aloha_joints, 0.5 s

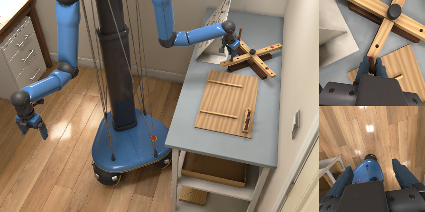R joints 45 12 101 0 -113 -7, 377 -513 978, 0 0 -100, -62 -79 0, 94. L joints 73 -2 108 -12 -90 35, 158 615 935, -11 32 -94, 95 33 0, 17. Torso joints 792. Base. Camera 1509 -334 2229, -64 23 -73, 36 93 -1
[1.266, -0.027, 1.876, -0.205, -1.565, 0.609, 0.18, 0.785, 0.215, 1.763, -0.001, -1.976, -0.123, 1.00, 0.792, 0.000, 0.000, 0.000]

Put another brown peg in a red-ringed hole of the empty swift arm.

[1.265, -0.027, 1.878, -0.206, -1.566, 0.609, 0.32, 0.785, 0.215, 1.763, -0.001, -1.976, -0.123, 1.00, 0.792, 0.000, 0.000, 0.000]
